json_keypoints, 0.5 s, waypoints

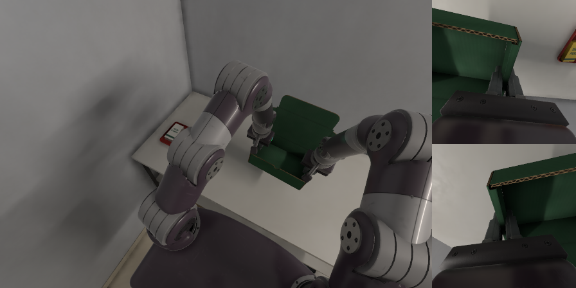R 495 -122 162, 21 -2 -98, 9 100 0, 14. L 516 101 163, 20 -3 -98, 9 100 -1, 14. Base. Head 29 54. Camera 8 36 842, 51 28 -81, 48 -88 0
{"right": {"points": [470.1, -120.4, 279.8, 493.4, -139.2, 162.4, 496.3, -105.6, 162.5]}, "left": {"points": [492.0, 103.8, 280.0, 518.1, 117.5, 162.5, 514.9, 83.9, 162.7]}, "base": [0.0, 0.0, 0.000], "head": [0.499, 0.950]}

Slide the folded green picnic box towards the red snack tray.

{"right": {"points": [449.7, -195.4, 269.5, 473.8, -211.6, 152.0, 474.9, -180.6, 152.0]}, "left": {"points": [460.6, 31.2, 270.5, 485.6, 44.8, 152.9, 484.4, 14.0, 153.1]}, "base": [0.0, 0.1, 0.000], "head": [0.499, 0.951]}
